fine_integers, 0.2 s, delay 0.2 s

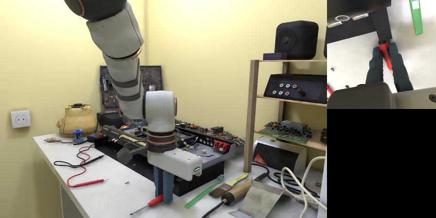R 168 -451 765, 1 0 -100, -61 -79 0, 15. Camera -353 -533 1070, 97 14 -19, 15 -99 0
16798,-45115,76467,29705,-10213,121,1500

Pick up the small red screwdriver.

16970,-45121,77905,29512,-10140,-77,1204
